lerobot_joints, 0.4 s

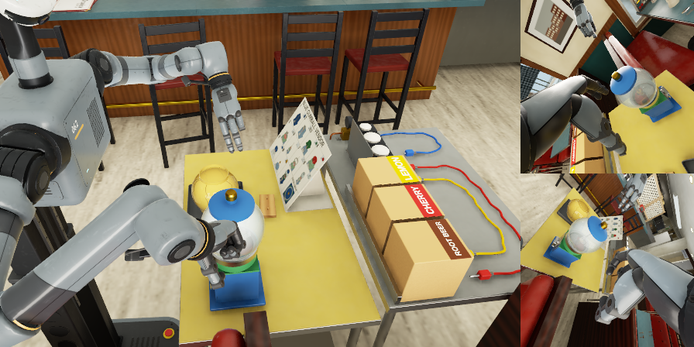R joints -11 69 28 132 98 -78 -50, 450 -330 468, 32 -10 -94, 26 97 -1, 27, tips 17 16 107, 27 76 109, 6 44 75, -13 40 67. L joints 25 63 -14 139 83 -74 -20, 458 121 465, 23 0 -97, -17 98 -5, 96, tips 17 12 122, 29 -105 124, 6 -107 125, -13 -40 67. Torso joints 874. Base. Camera 482 -806 1077, 5 78 -63, 100 -6 1
{"right_j1.pos": -10.7, "right_j2.pos": 68.6, "right_j3.pos": 28.0, "right_j4.pos": 131.9, "right_j5.pos": 98.2, "right_j6.pos": -77.8, "right_j7.pos": -49.6, "right_grip.pos": 29, "right_thumb_x.pos": 17.1, "right_thumb_y.pos": 16.2, "right_thumb_z.pos": 107.3, "right_index_x.pos": 26.7, "right_index_y.pos": 76.2, "right_index_z.pos": 109.1, "right_middle_x.pos": 5.6, "right_middle_y.pos": 44.1, "right_middle_z.pos": 74.5, "right_ring_x.pos": -13.1, "right_ring_y.pos": 40.2, "right_ring_z.pos": 66.5, "left_j1.pos": 25.3, "left_j2.pos": 62.7, "left_j3.pos": -14.1, "left_j4.pos": 139.2, "left_j5.pos": 83.1, "left_j6.pos": -73.7, "left_j7.pos": -20.1, "left_grip.pos": 100, "left_thumb_x.pos": 16.6, "left_thumb_y.pos": 12.3, "left_thumb_z.pos": 122.0, "left_index_x.pos": 29.0, "left_index_y.pos": -105.0, "left_index_z.pos": 123.5, "left_middle_x.pos": 5.6, "left_middle_y.pos": -106.7, "left_middle_z.pos": 124.7, "left_ring_x.pos": -13.1, "left_ring_y.pos": -40.2, "left_ring_z.pos": 66.6, "t1.pos": 874.2, "forward.pos": 0.0, "left.pos": 0.0, "turn_left.pos": 0.0}

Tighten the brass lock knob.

{"right_j1.pos": -10.7, "right_j2.pos": 68.6, "right_j3.pos": 27.9, "right_j4.pos": 131.8, "right_j5.pos": 98.2, "right_j6.pos": -77.8, "right_j7.pos": -49.7, "right_grip.pos": 29, "right_thumb_x.pos": 17.1, "right_thumb_y.pos": 16.2, "right_thumb_z.pos": 107.3, "right_index_x.pos": 26.9, "right_index_y.pos": 76.6, "right_index_z.pos": 109.1, "right_middle_x.pos": 5.6, "right_middle_y.pos": 44.1, "right_middle_z.pos": 74.6, "right_ring_x.pos": -13.2, "right_ring_y.pos": 40.1, "right_ring_z.pos": 66.2, "left_j1.pos": 0.7, "left_j2.pos": 65.8, "left_j3.pos": 11.6, "left_j4.pos": 141.6, "left_j5.pos": 87.3, "left_j6.pos": -70.6, "left_j7.pos": -36.0, "left_grip.pos": 100, "left_thumb_x.pos": 16.7, "left_thumb_y.pos": 13.0, "left_thumb_z.pos": 121.8, "left_index_x.pos": 28.7, "left_index_y.pos": -105.4, "left_index_z.pos": 124.0, "left_middle_x.pos": 5.6, "left_middle_y.pos": -107.1, "left_middle_z.pos": 124.6, "left_ring_x.pos": -13.2, "left_ring_y.pos": -40.2, "left_ring_z.pos": 66.7, "t1.pos": 874.1, "forward.pos": 0.0, "left.pos": 0.0, "turn_left.pos": 0.0}
